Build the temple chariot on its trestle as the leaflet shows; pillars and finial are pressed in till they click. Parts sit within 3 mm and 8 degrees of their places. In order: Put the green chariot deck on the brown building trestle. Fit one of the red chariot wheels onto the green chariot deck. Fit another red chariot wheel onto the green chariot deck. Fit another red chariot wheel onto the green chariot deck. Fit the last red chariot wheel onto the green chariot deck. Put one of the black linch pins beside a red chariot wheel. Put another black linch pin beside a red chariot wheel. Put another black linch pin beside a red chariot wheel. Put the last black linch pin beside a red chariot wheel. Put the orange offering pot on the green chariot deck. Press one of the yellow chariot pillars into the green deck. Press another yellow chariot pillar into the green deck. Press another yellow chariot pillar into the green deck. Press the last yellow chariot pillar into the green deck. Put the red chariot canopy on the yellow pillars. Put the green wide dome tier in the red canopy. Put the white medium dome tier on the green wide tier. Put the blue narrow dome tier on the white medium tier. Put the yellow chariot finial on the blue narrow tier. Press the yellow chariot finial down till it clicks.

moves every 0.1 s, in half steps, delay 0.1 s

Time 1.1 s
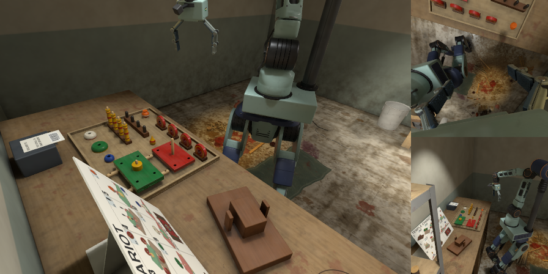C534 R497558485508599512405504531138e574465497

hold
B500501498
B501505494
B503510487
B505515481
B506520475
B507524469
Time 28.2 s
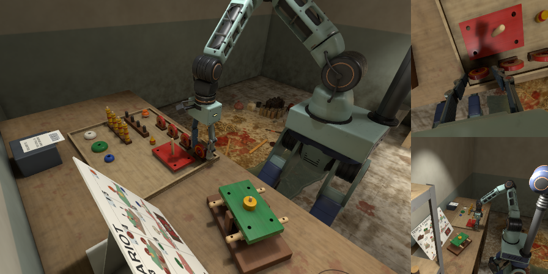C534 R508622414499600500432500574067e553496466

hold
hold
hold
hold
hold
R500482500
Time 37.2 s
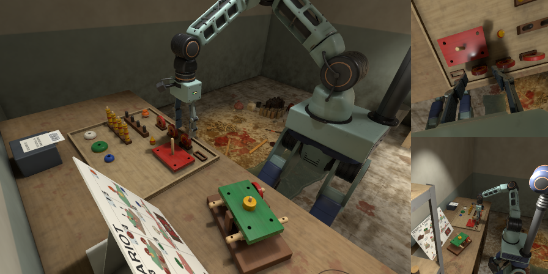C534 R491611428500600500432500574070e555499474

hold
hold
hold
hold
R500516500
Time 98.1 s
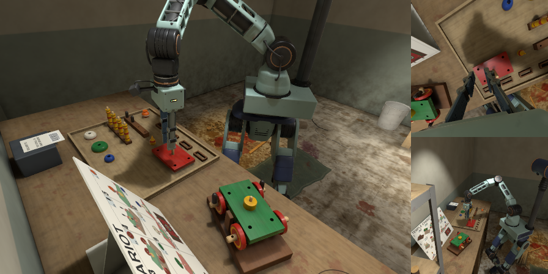C534 R478603401500600500448500586029e500502482

R438508593502492501500
R439508591500492500500
R439510591500492500500
R439510591502492501500
R439508591502492501500
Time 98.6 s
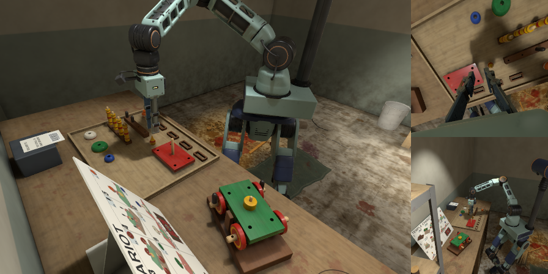C534 R461605425500600500442500581029e502505499

R439508591502492501500
R437510595502492501500
R438510593502492501500
R438508593502492501500
R443510588502492501500
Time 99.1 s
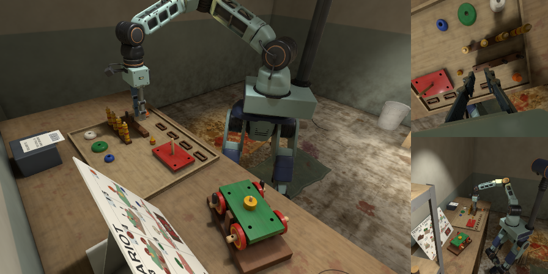C534 R444608449500600500436500576029e503512510

R448516580502492501500
R460522559502494501500
R480524530
R493520510
hold
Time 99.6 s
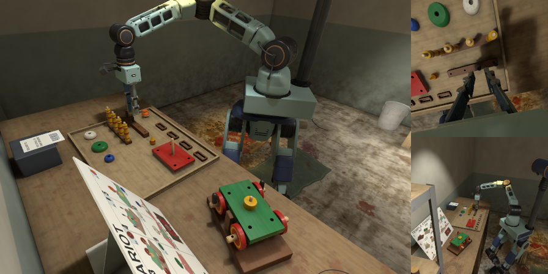C534 R435613462500600500432500573029e503518514

hold
hold
hold
hold
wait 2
R498512499498500499500
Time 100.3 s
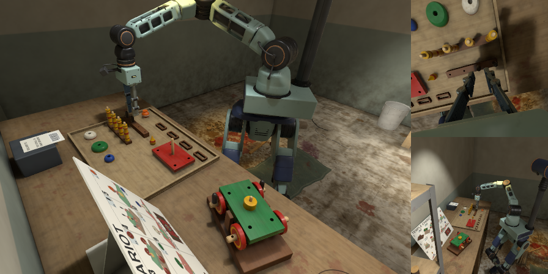C534 R435613462500600501432499574029e503517514

R498522499
R498530499e495522506
R499530497499500502500
R500524500
R502514501
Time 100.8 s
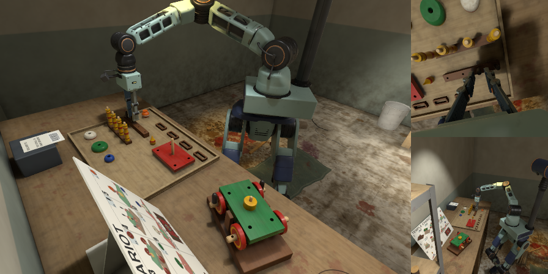C534 R435620462500600500432500573029e501522515

R500504500
hold
R500500500500500500472
hold
hold
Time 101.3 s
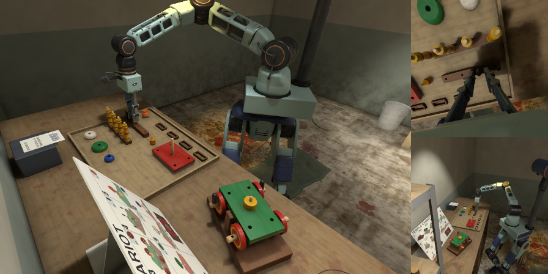C534 R435621462500600500432500573019e501522515

hold
hold
hold
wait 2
R500480500
R501458498
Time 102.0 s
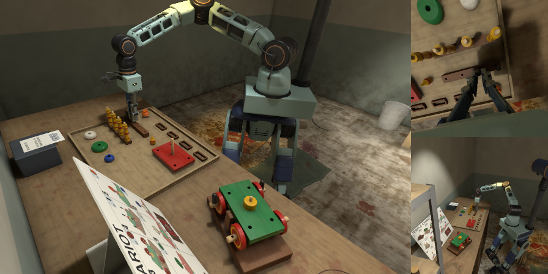C534 R435621462500600500432500573012e501521515

R508428493
R519412482
R539416463
R555438441
R567464429501506498500
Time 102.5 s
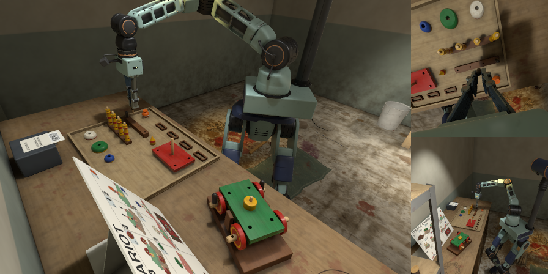C534 R441601456499600500432500574012e507509513

R571482425499510497500
R576492420498508499500
R575496422498508499500
R575498422
R576498420499506497500e498480466
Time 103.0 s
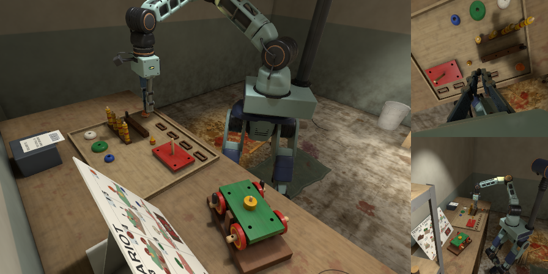C534 R459597439499600500438499578012e509501508

R575496422498506499500e498482462
R575496422498506499500e497480457
R575498422498506499500e496480450
R576498420499506497500e496482446
R578496419498506499500e496484441
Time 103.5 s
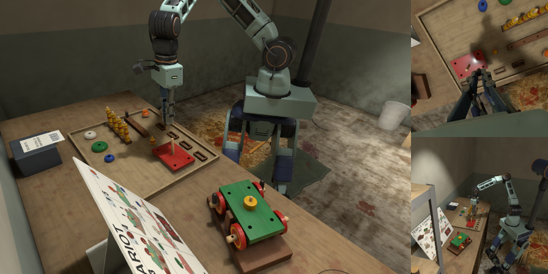C534 R482596416499600500443500582012e509493493

R578496421498506499500
R575498422498508499500
R575498422
R576496420498506499500
R578496421498506499500
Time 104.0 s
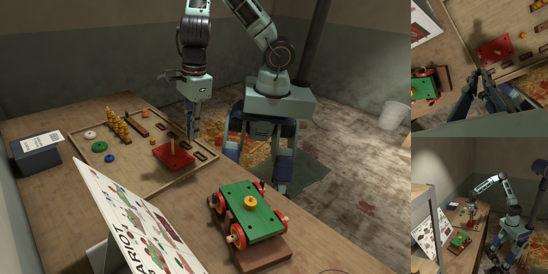C534 R501595397499600500447500585012e509490479

R578496421498506499500e501500426
R575496422500506500500
R575496422499508497500
R575496422498508499500
R578496421498506499500
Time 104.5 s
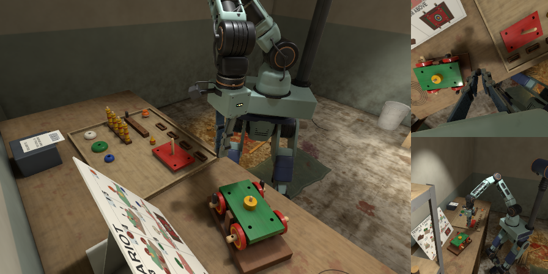C534 R525594375499600500454500589012e512489453

R578496421498506499500
R578498421498506499500
R577498423498506499500
R577502423498508499500
R574508424498510499500
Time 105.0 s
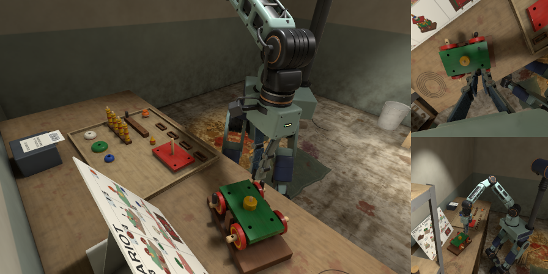C534 R544594356499600500458499591012e518492435

R565524433
R553538447
R529540469
R510530487
R501516498
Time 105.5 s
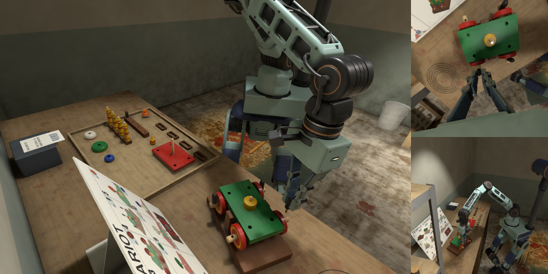C534 R560602341499600500462499593012e525500416

hold
hold
hold
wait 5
R499502502
R498506504
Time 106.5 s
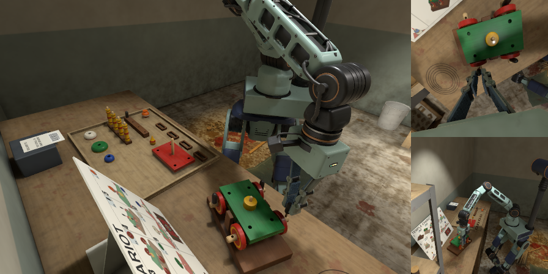C534 R560603341499600500462500593012e525500416

R498508504
R499510502
R498510499
R500510500
R500510500
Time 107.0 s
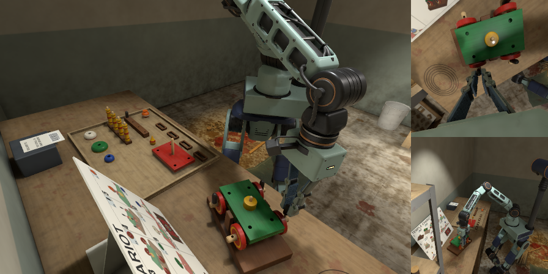C534 R559605341499600500462500593012e525501416

R500512500
R498512499
R498510499
R499510497
R499510497
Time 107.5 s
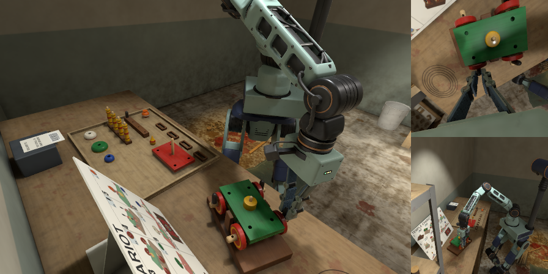C534 R559608341499600500462500593012e524502415

R499508497
hold
hold
hold
R500500500500500500516
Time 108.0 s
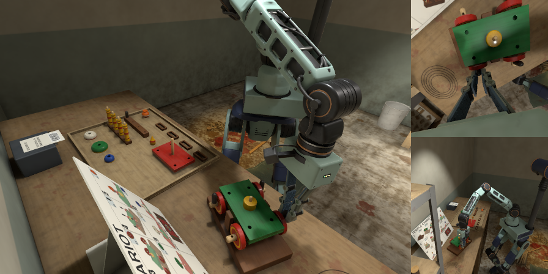C534 R559609341499600500462500593012e524503414

hold
hold
hold
hold
hold
R500490500
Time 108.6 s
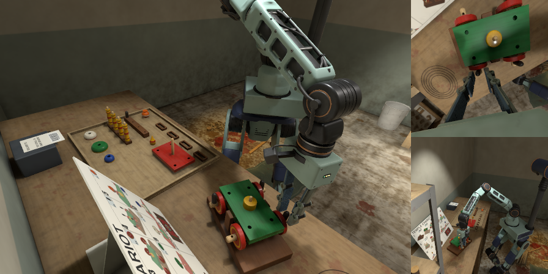C534 R559609341499600500462500593029e524503414

R499470502
R486456516
R463452538
R440462561500498500500
R428482571500494500500
